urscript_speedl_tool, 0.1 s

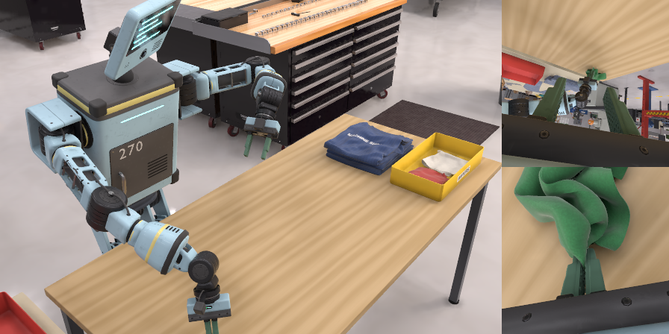R -124 1097 946, 9 92 -38, -99 5 -12, 4. L -5 840 1505, -27 67 -69, 93 0 -36, 51. Base. Camera 1138, -1 51 86, 100 2 0

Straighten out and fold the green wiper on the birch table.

speedl(in_tool([0.017, -0.011, -0.121, 0.01, -0.05, -0.06]), a=5) # right
rq_move(243) # right
speedl(in_tool([0.000, 0.000, 0.000, 0.00, 0.00, 0.00]), a=5) # left
rq_move(138) # left
set_base([0.000, 0.000, 0.00])
